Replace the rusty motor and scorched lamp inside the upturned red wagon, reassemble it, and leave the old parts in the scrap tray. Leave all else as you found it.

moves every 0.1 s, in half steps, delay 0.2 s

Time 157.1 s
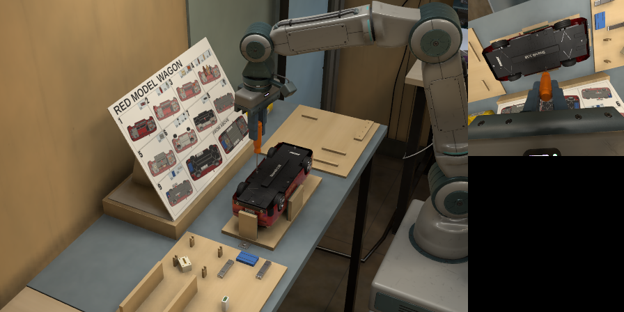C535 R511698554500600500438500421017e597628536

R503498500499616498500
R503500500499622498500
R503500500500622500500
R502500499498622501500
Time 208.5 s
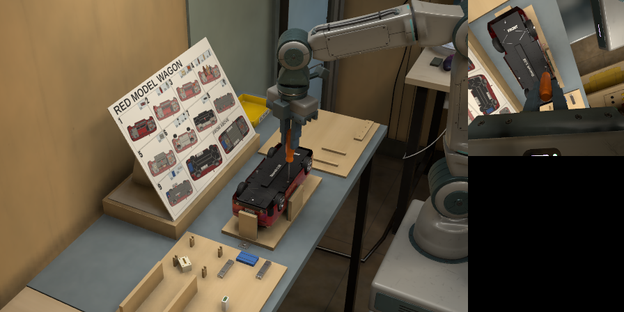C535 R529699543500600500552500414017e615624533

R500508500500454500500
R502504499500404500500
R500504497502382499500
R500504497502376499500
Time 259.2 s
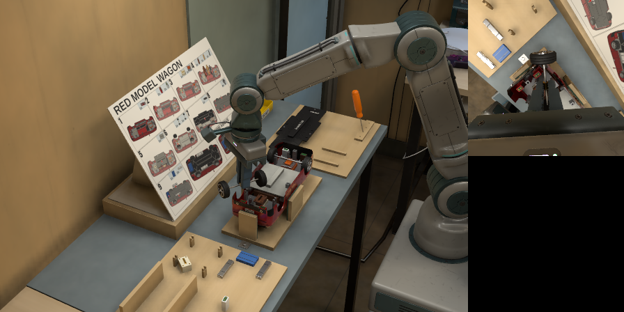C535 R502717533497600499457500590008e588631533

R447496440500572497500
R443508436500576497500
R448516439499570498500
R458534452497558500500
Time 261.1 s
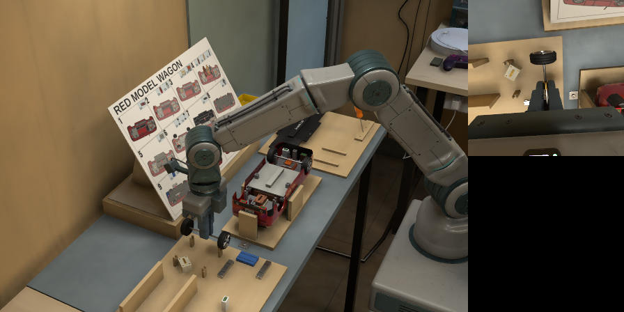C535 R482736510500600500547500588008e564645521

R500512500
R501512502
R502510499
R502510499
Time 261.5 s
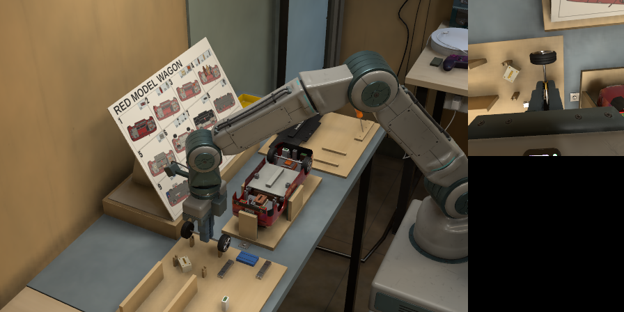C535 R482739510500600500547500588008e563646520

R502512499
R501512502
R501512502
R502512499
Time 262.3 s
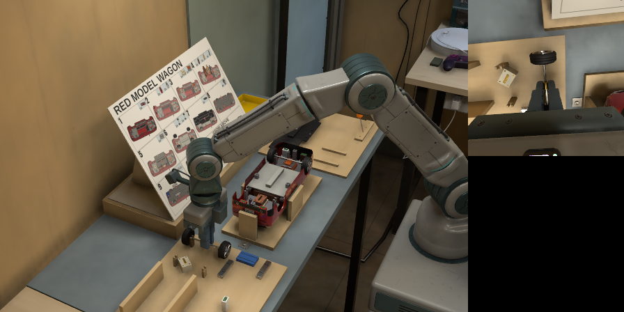C535 R482743510500600500547500588008e562647520

hold
hold
hold
R501496502
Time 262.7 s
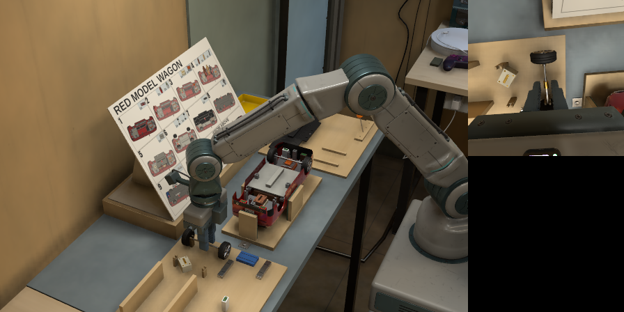C535 R482743510500600501547499588018e562647520

R500484500
R501468502
R505450503500494500500
R513436510499484498513
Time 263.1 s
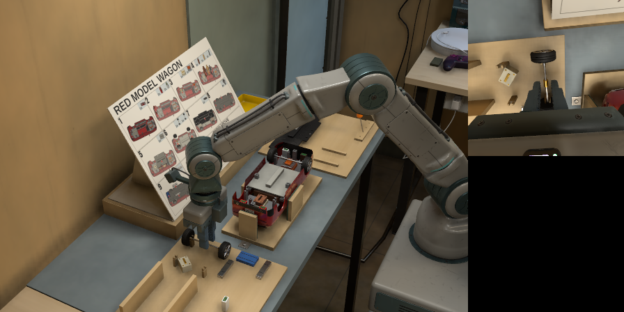C535 R482740510500600501547499588018e563646520

R528426521499460498500
R542426533500436500500
R554438544500420500500
R559456547500414497500
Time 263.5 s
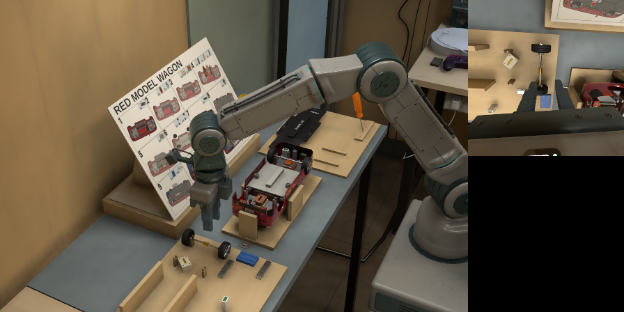C535 R488725514500600500521500598031e571640525

R560476549500412497500
R559490547502412499500
R559498547500412500500
R558502546502412499500
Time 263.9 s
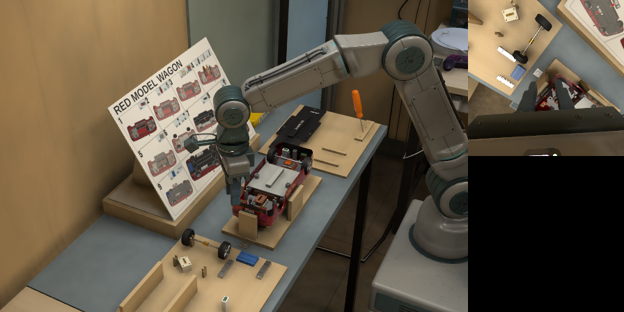C535 R500719524500600500459500591031e583633532

R552508542502420499500
R543514534502434499500
R526522523499460498500
R513526510499482498500
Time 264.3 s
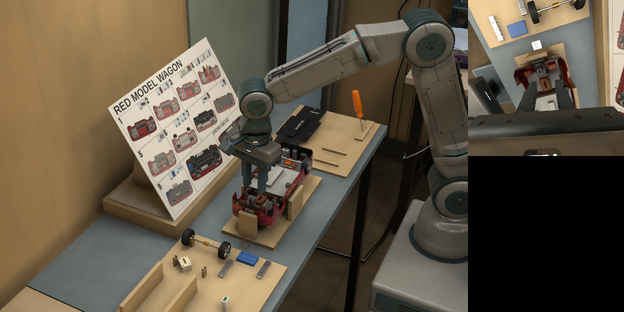C535 R511721533500600500416500554031e593629535

R503518503500494500500
hold
hold
R500508503
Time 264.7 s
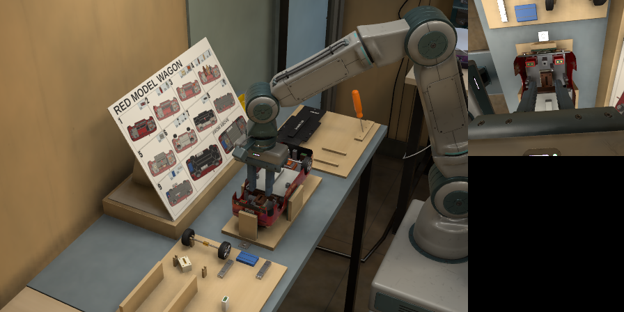C535 R513724534500600500412500547031e593629536

R500518503
R500524503
R498522501
R500520500
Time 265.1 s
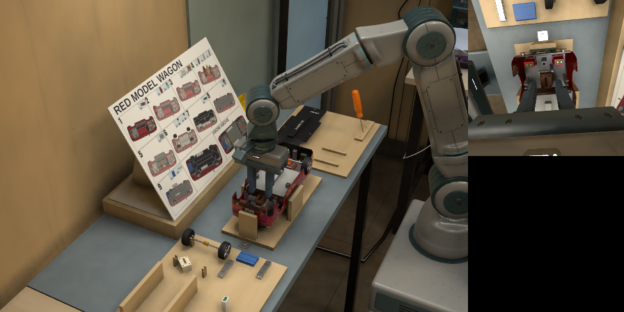C535 R513727534500600500412500547031e592629536

R500518500
R500510500
hold
hold
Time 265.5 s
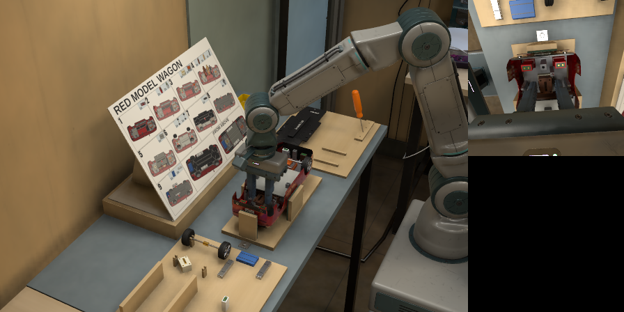C535 R512731534500600500412500547031e590630536

R500500500500500500470
hold
hold
hold
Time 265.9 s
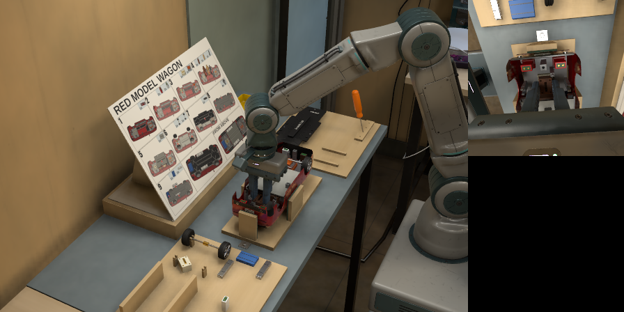C535 R513731534501600500412500547021e590630536

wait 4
R500494500
R500490500
R500486500
R500482500
R500466500
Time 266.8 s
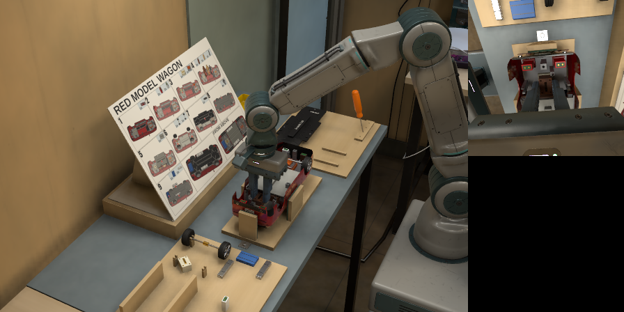C535 R513729534500600500412500547021e591630536

R503452503
R503446516
R504450533
R508468563
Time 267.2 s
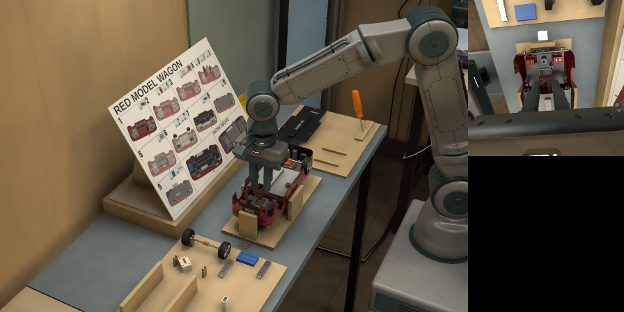C535 R513720536500600500412500547021e595628536

R510488592
R512498614
R514500628
R516498634
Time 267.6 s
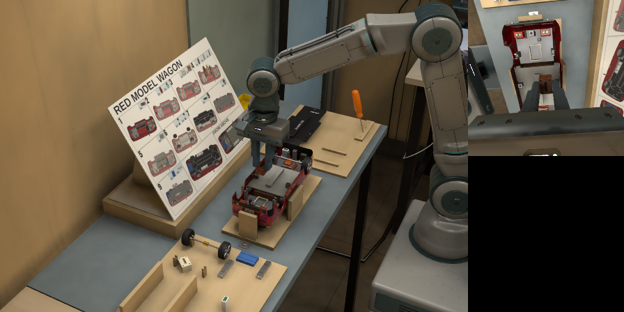C535 R514716550500600500412500547021e597628538

R516500634503500500500e486508527
R516502634
R514504632
R516512634
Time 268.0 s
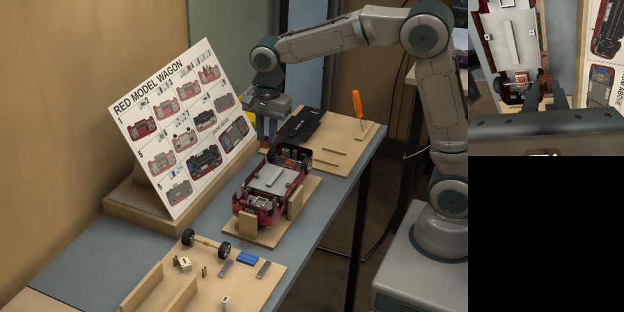C535 R517716578500600500412500547021e595629544

R513522631
R509532629
R505538627
R491540626
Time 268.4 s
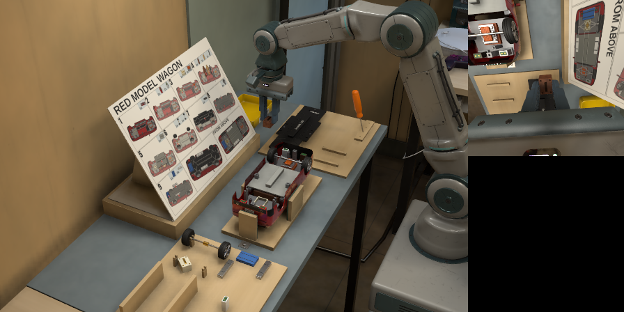C535 R520720609500600500412500547021e587635557

R474540624
R459540621503498500500
R453538613
R454534599
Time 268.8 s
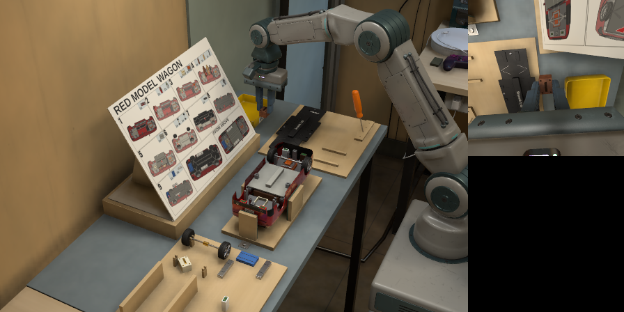C535 R516729636500600500411500546021e576648575

R462528580
R473524553
R484520528
R493512511
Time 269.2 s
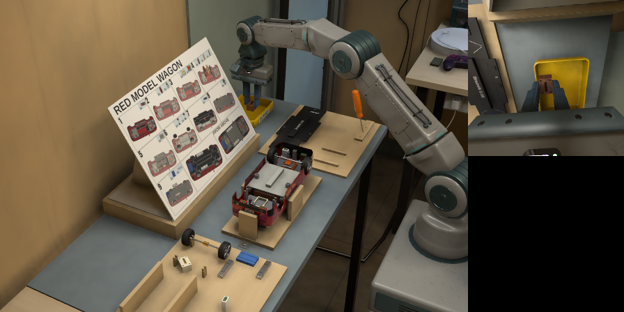C535 R509735653500600500411500546021e568666588

hold
hold
R498512501499496498500
R498524504499492498500
R498534504
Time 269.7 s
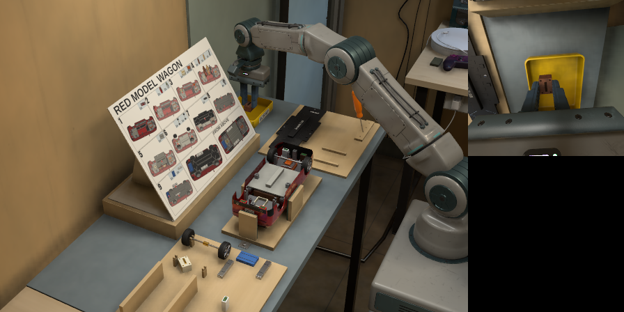C535 R508737655500600501411499546021e567668589

R500532503500498500500
R500526500
R500518500
hold
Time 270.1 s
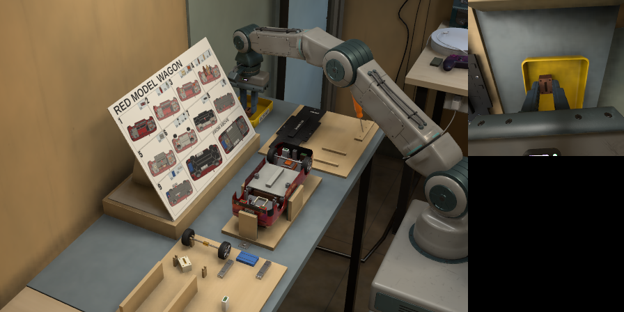C535 R508744655500600500410500543021e566671591

R500502500500500500511
hold
hold
hold
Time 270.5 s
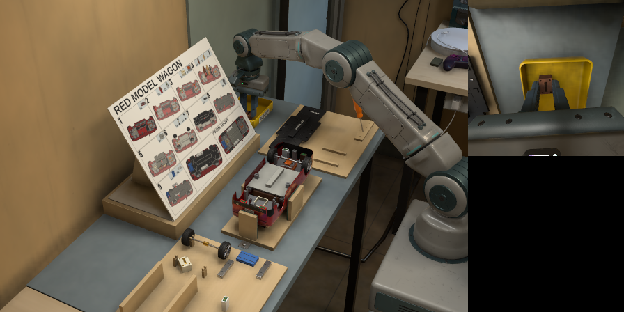C535 R508745655500600500410500543032e566671591

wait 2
R500484500500498500500
R502468499
R507462492
R514468479498500501486
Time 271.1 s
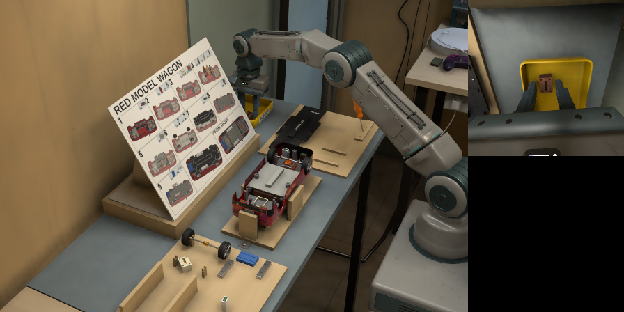C535 R508743655500600500409500542032e566670591

R523472456
R534472431500502500500e529418440
R544468408
R550466393500502500500
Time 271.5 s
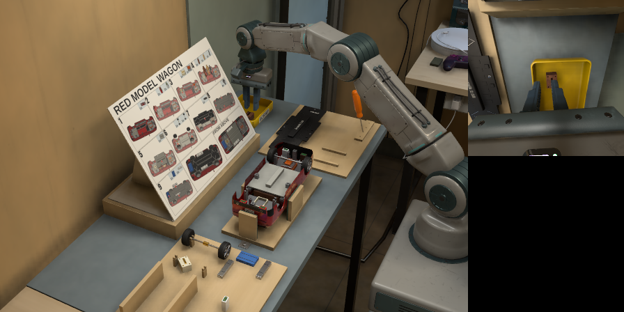C535 R510737651500600499409500542018e569663587

R553464388
R551462384500502500500
R546462383
R544464382497502500500
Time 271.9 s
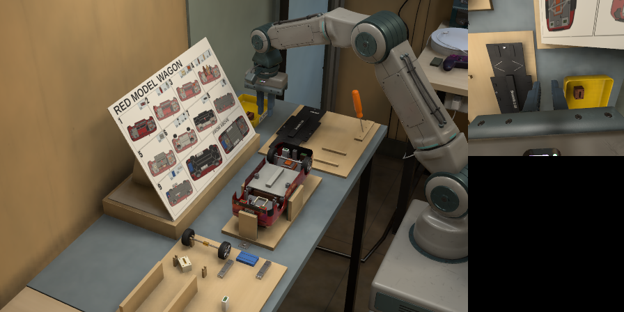C535 R521729626499600500410499543018e583639565

R544466382
R544468382499502498500
R544474382499502498500
R542484386499502498500
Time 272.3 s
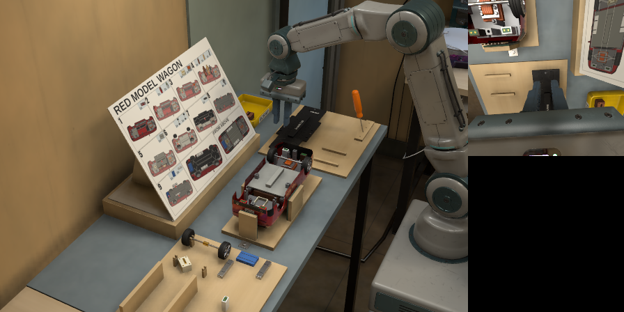C535 R531722601499600500410499545018e598629549

R537496406
R528504426499502498500
R513516456
R506522479
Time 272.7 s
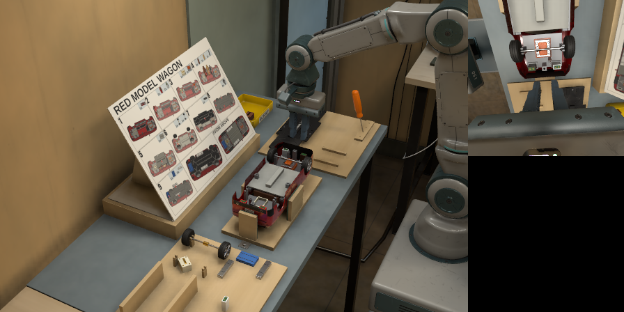C535 R540719579500600501411499546018e611625539

R502516493
R500506497
hold
hold
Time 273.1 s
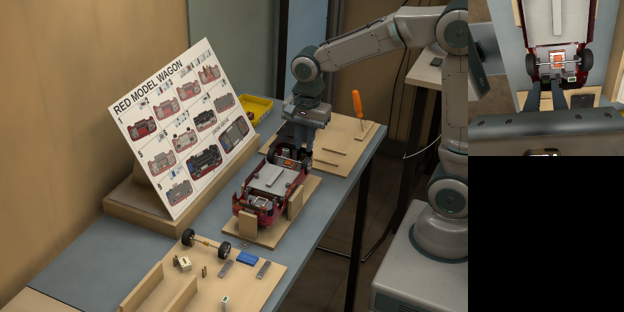C535 R541723575500600500411500546018e611625538

R499504498498500501500
R499508498
R499510498
R497508500
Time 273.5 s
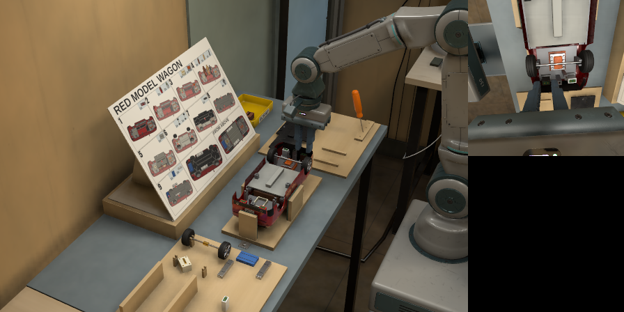C535 R541723575500600500411500546018e611625538

hold
R500502500
hold
hold
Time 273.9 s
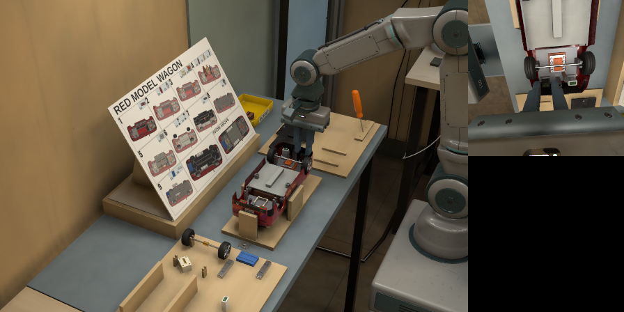C535 R540725575500600499411500546018e610625539

hold
R501504502
R503508500503500500500
R503512500
R502512499
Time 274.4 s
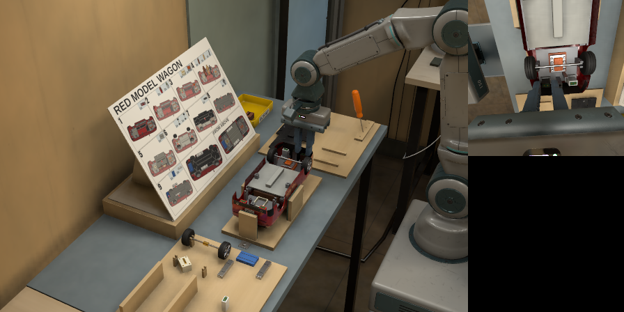C535 R541726575500600500411500546018e610625539

R500510500
R500506500
hold
hold
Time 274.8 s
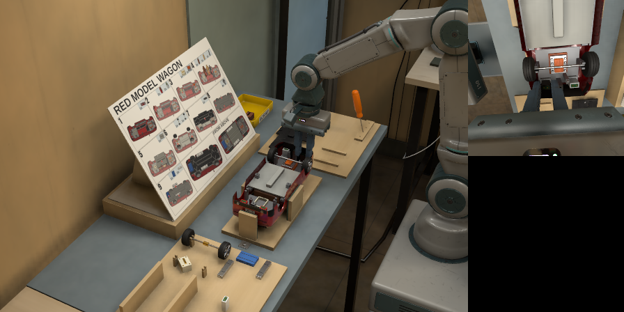C535 R541727575500600501411499546018e609625539

R500500500499500498482
hold
hold
hold
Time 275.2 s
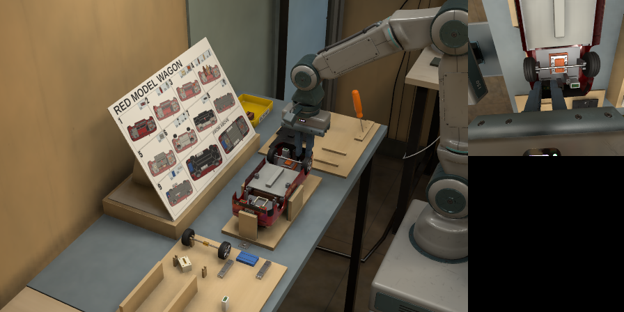C535 R541728575500600500411500546015e609625539

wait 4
R500494500
R500488500
R500486500
R500484500
R500474500
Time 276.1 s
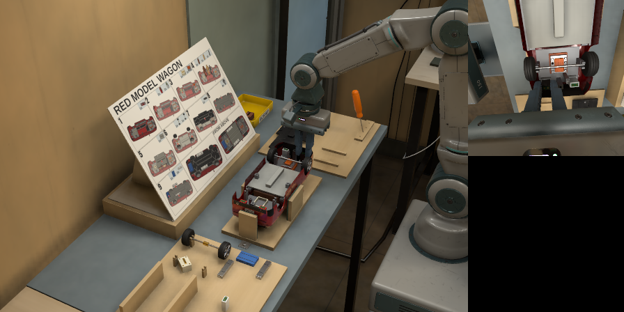C535 R541726575500600500411500546015e610625539

R501462502
R499450508
R495446522
R485462551
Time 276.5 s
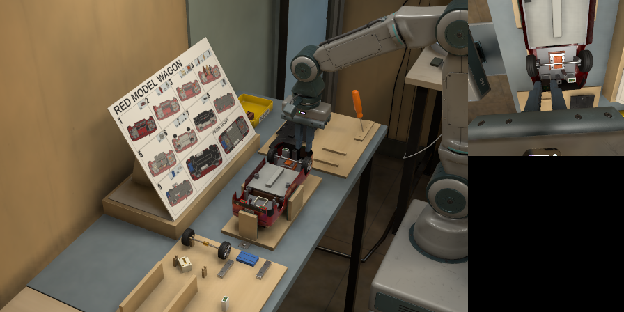C535 R541720575500600500411500546015e613625537

R475486580500498500500
R466508607
R463518623
R461526630501498502500
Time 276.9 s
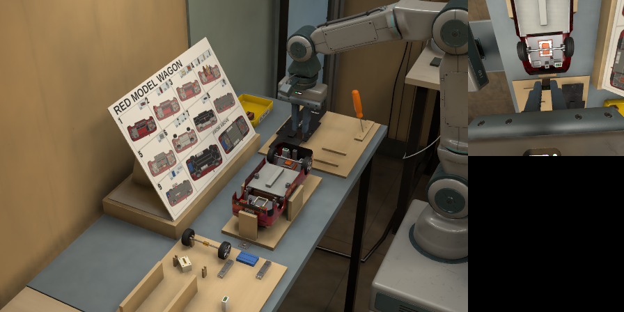C535 R537713587500600500411500545015e605626544

R461532630
R461534630503498500500
R459534631
R459532631501498502500
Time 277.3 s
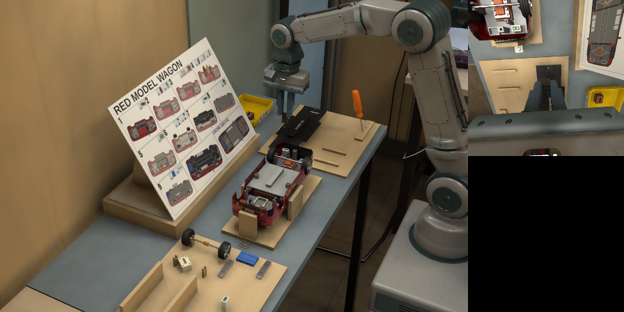C535 R529719614500600499410500544015e589635560

R460532628501498502500
R460532628
R459532624503498500500
R464530611
